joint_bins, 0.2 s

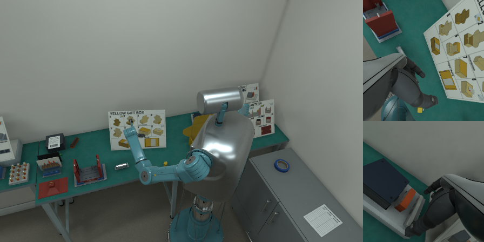R joints -27 55 12 71 30 -36 56, 250 -700 64, 0 -1 -100, 54 -84 1, 62, tips 14 -5 124, 15 98 126, 6 45 63. L joints 48 7 -39 76 48 -85 94, 515 -20 259, -23 -80 -55, -59 -33 74, 35, tips 15 -12 125, 15 -81 126, 6 -43 74. Torso joints 506. Base. Camera -155 912 1472, 28 -68 -68, -90 -43 6

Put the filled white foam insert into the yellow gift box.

114 134 140 142 133 120 130 181 128 126 128 128 130 128 128 128 132 128 128 128 127 128 128 128 92 128 128 128 128 128 128 128 128 128 128 128 128 128
